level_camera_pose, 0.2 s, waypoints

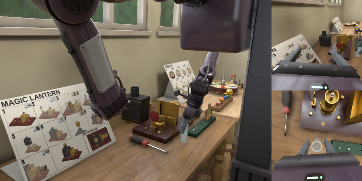R 230 426 975, -25 96 11, 39 0 92, 50. L -86 238 808, -1 19 98, 96 26 -4, 110. Base. Camera 1292, 0 25 97, 100 -2 0
R558607494475596511539500592050 L479560452499519598596526496110 B500500500

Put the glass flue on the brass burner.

R557607494475596511539500592044
